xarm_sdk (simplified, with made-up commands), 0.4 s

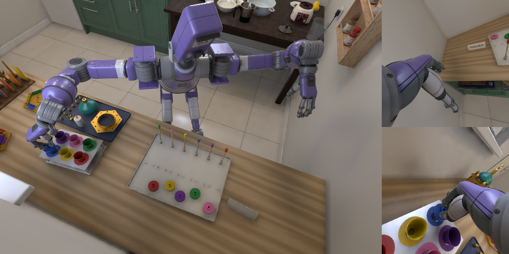R 380 -651 124, 1 0 -100, 16 -99 0, 7, tips 16 35 125, 24 58 125, 6 55 125, -10 43 56. L 412 440 300, 0 0 -100, -100 0 0, 96, tips 15 12 123, 21 -106 124, 4 -106 125, -13 -107 122. Base. Camera 904 -128 944, -55 13 -83, 15 99 5
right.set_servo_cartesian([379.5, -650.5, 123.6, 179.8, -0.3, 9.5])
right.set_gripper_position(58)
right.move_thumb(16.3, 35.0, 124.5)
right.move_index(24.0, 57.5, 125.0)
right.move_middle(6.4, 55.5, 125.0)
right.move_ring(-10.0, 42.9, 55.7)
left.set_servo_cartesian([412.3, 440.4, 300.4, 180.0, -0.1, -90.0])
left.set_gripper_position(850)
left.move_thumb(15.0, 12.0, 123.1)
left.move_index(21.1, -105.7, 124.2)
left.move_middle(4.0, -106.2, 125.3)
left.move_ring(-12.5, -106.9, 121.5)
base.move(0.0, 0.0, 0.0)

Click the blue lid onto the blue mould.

right.set_servo_cartesian([379.8, -650.2, 114.0, 179.9, -0.2, 9.5])
right.set_gripper_position(0)
right.move_thumb(16.9, 50.0, 119.5)
right.move_index(22.8, 51.9, 123.2)
right.move_middle(5.9, 46.5, 120.2)
right.move_ring(-10.0, 42.6, 55.9)
left.set_servo_cartesian([412.5, 440.2, 300.5, 180.0, 0.0, -90.0])
base.move(0.1, 0.2, 0.0)
